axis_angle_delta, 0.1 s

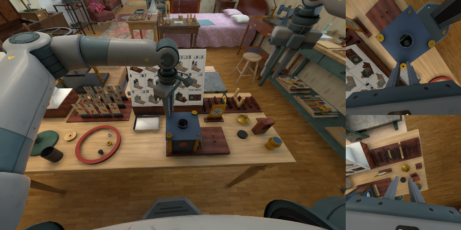R 586 -462 310, 0 0 -100, -42 -91 0, 34. L 520 -20 180, 0 0 -100, -84 54 0, 22. Base. Camera 133 -9 608, 65 -5 -76, -8 -100 0

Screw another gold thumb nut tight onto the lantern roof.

right position: 0.0 0.0 0.0; rotation: -1.00 0.05 0.04 0.1
left position: 0.0 0.0 -0.3; rotation: 0.02 -1.00 0.02 0.2; gripper: 1.2
base: 0.0 0.0 0.0
